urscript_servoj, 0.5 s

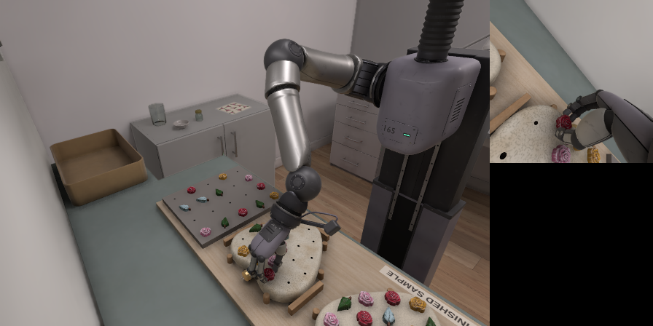R joints 113 11 41 96 62 44 -74, 551 3 68, 0 0 -100, 100 -4 0, 20, tips 13 23 104, 20 56 105, 5 56 105, -8 36 47. Torso joints 835. Base. Camera 808 309 569, -49 -71 -51, -81 59 -5
servoj([1.9715, 0.1925, 0.7098, 1.6804, 1.0819, 0.7662, -1.2939])
rq_move(192)
set_thumb([0.013, 0.023, 0.104])
set_index([0.020, 0.056, 0.105])
set_middle([0.005, 0.056, 0.105])
set_ring([-0.008, 0.036, 0.047])
set_torso([0.835])
set_base([0.000, 0.000, 0.0000])

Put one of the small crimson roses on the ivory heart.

servoj([1.9952, 0.1954, 0.7152, 1.6863, 1.1119, 0.7675, -1.3166])
rq_move(175)
set_thumb([0.014, 0.021, 0.104])
set_index([0.020, 0.058, 0.105])
set_middle([0.005, 0.058, 0.105])
